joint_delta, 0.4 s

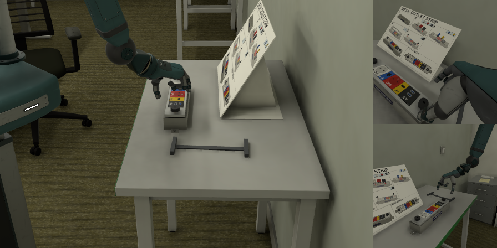R joints -75 38 125 -32 30, 168 531 969, -22 33 -92, 61 78 14, 50, tips 15 3 125, 15 92 126, 7 44 75. Torso joints 739. Base. Camera 1037 -332 1536, -60 64 -48, 73 68 -2

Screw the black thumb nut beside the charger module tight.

R501504613178502507t500495500i501505500m500500500 B500500500
